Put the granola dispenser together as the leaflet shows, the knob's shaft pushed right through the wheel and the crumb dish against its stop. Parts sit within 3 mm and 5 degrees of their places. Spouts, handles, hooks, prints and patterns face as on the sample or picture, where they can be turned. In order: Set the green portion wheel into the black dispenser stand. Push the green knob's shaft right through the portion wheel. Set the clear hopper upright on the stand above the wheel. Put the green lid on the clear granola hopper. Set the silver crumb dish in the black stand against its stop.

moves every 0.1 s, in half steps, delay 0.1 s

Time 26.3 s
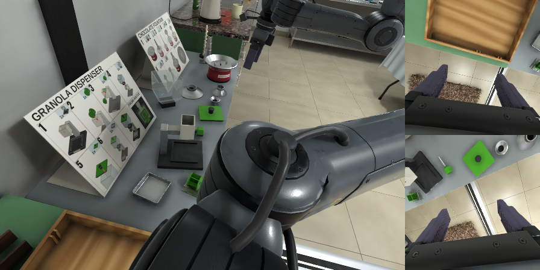C542 R555594459487599497543509590094e638546431 L496594262489599506512496599094e578537301

hold
B501496500
B505486500
B509473501
B513460501
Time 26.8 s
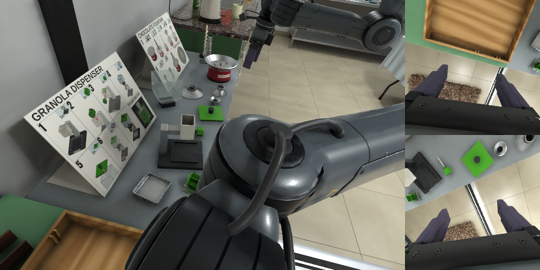C542 R554594464487599497542509590094e637546437 L495594267489599506512496599094e577537307

B516450502
B518445502
B519444502
B518446501
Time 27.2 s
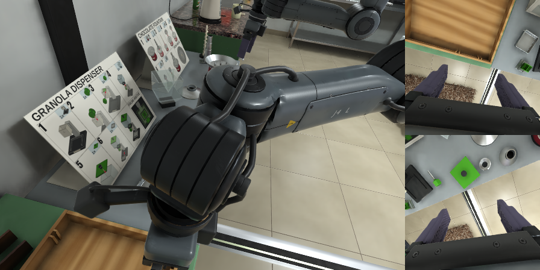C542 R551594489487599497542509590094e634546461 L493594291489599506511496599094e575537331

B516451501
B513460501
B509472501
B505485501
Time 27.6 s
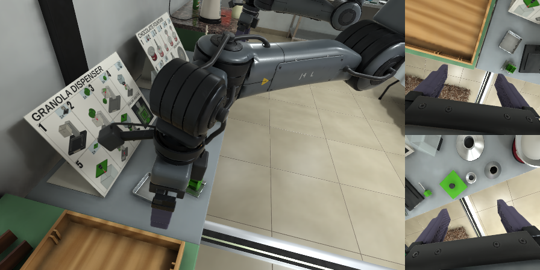C542 R548594508487599497542509590094e632546480 L492594311489599506511496599094e573537350

hold
hold
hold
hold
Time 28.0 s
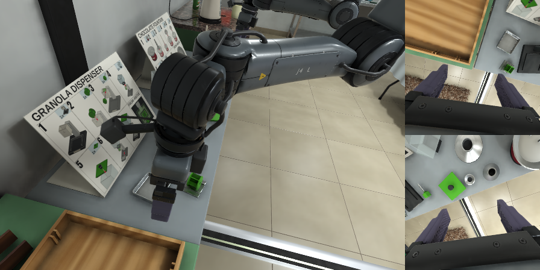C542 R548594508487599496542509591094e631546481 L492594310489599505511496599094e573537351

hold
hold
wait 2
L496498502497502501500
L490496505496506502500
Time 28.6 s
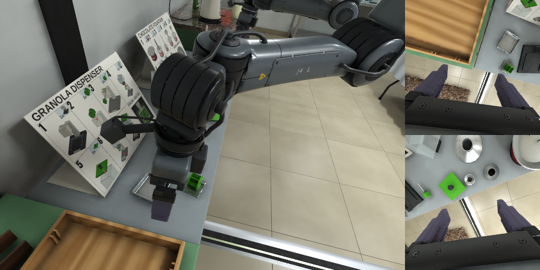C542 R548594508487599496542509591094e631546481 L491594311488599505512497599094e573537351

L480492508493512503500
L471490515489518502500
L465488520486522503500
L459484526485526505500
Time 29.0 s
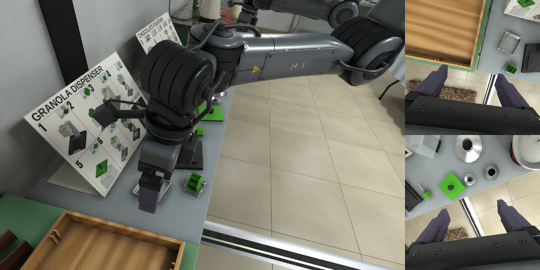C542 R548594508487599497542509591094e631546481 L486592314487599499524504597094e572537351

L451480535483530508500e500500500
L444480545480534508500e501500498
L444480557477540509500
L440478566476544511500
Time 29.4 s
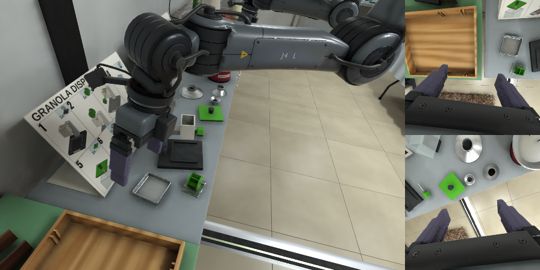C542 R548594508487599497542509591094e631546481 L474587324479597488548521585094e571536351

L439478579477548514500e496498502
L440480595477552514500e498500499
L445482613475556512500e496500499
L455488628475560512500e497498501
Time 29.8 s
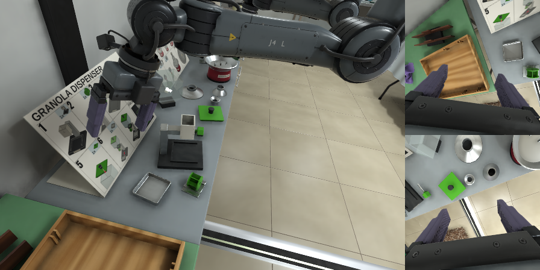C542 R548594508487599496542509591094e631546482 L461583345464591481573540555094e570536351

L466494643477564514500e499498502
L482504655478568515500e500500500
L501514666481570511500e500500500
L524526671482572510500e501500498
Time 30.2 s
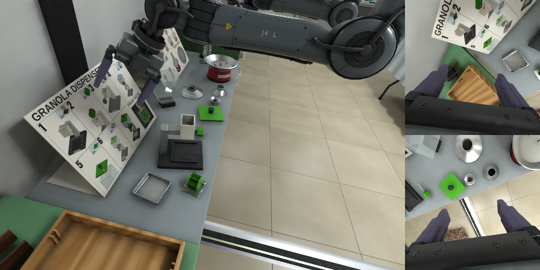C542 R548594508487599497542509591094e631546481 L457583378448584488584553505094e569535350

L545536673483576508500e501500496
L559538663478590507500e494496484
L548518624471606512500e478482464
L527494568463614516500e462466442
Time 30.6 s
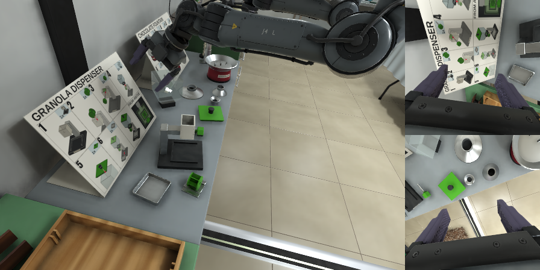C542 R548594509487599497542509591094e631546482 L467590412441580512562554443094e567533346

L517480525456616516500e451454432
L532484514450620515500e446444441
L555494526446622513500e444440461
L570510532448612509500e446444484
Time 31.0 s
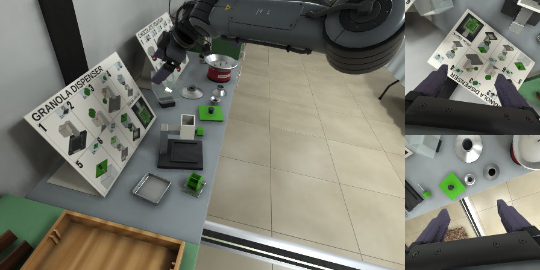C542 R548594508487599496542509591094e631546481 L475587418452582531482525405094e555522334

L573520527452600507500e449450498
L570526505453592505500e455454504
L564528482455586504500e459454504
L556528462456580502500e462454504
